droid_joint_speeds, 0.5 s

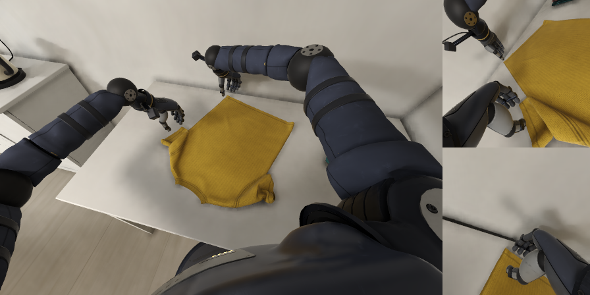R joints 91 25 -110 55 64 -74 94, 724 -295 61, 0 1 -100, 58 -82 -1, 33, tips 16 23 124, 21 71 126, 4 71 125, -12 71 121, -28 73 109. L joints 72 20 -75 77 79 -58 -12, 599 -23 62, 0 0 -100, -42 91 0, 35, tips 14 -22 125, 21 -72 125, 4 -72 125, -12 -72 122, -27 -74 109. Torso joints 612. Base. Head -22 54. Camera 118 -27 534, 54 -22 -81, -37 -93 0

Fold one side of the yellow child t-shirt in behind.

[-0.11, -0.06, 0.00, -0.13, -0.04, 0.06, 0.04, 0.65, 0.000, 0.000, 0.000, 0.000, 0.000, 0.000, 0.000, 0.000, 0.000, 0.000, 0.000, 0.000, 0.000, 0.000, 0.000, -0.09, -0.03, -0.01, -0.07, -0.02, 0.07, -0.10, 0.64, 0.000, 0.000, 0.000, 0.000, 0.000, 0.000, 0.000, 0.000, 0.000, 0.000, 0.000, 0.000, 0.000, 0.000, 0.000, 0.000, 0.000, 0.000, 0.000, 0.00, 0.00]
